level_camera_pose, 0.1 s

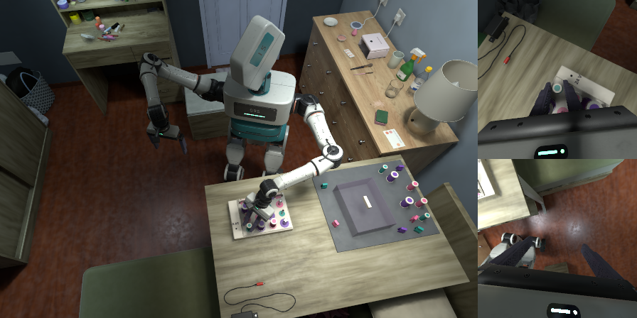R -331 1124 715, 0 100 0, -98 0 22, 128. L 35 1272 386, -30 90 -32, -73 0 68, 31. Base. Camera 1375, -1 86 50, 100 1 0
R417781429500600500402500522128 L509818346470590468427500568031 B500500500

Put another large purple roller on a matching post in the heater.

L509815346
